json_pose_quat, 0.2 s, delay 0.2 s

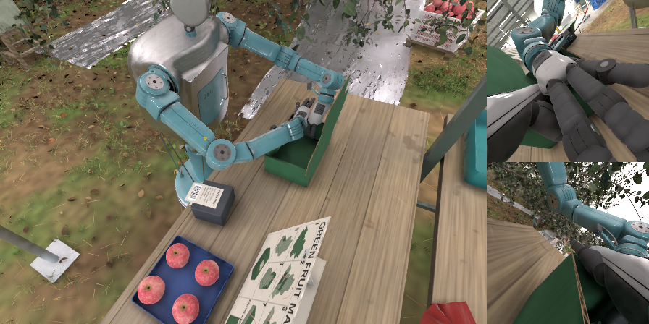R 517 119 37, 2 48 -88, 4 88 48, 29, tips 55 104 74, 27 144 97, 4 153 102. L 571 83 27, 0 0 -100, 4 100 0, 6, tips 15 -38 123, 21 -58 125, 4 -60 124. Base. Camera 698 -720 810, -32 54 -78, 89 44 -6
{"right": {"position": [0.517, 0.119, 0.037], "rotation": [0.003, 0.021, 0.969, 0.248], "gripper": 0.029, "thumb": [0.055, 0.104, 0.074], "index": [0.027, 0.144, 0.097], "middle": [0.004, 0.153, 0.102]}, "left": {"position": [0.571, 0.083, 0.027], "rotation": [0.000, -0.022, -1.000, -0.002], "gripper": 0.006, "thumb": [0.015, -0.038, 0.123], "index": [0.021, -0.058, 0.125], "middle": [0.004, -0.060, 0.124]}, "base": [0.000, 0.000, 0.000]}

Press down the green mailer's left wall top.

{"right": {"position": [0.517, 0.118, 0.015], "rotation": [0.004, 0.020, 0.969, 0.247], "gripper": 0.030}, "left": {"position": [0.571, 0.084, 0.024], "rotation": [0.002, -0.022, -1.000, -0.003], "gripper": 0.000, "thumb": [0.015, -0.039, 0.123], "index": [0.021, -0.057, 0.124], "middle": [0.004, -0.058, 0.123]}}
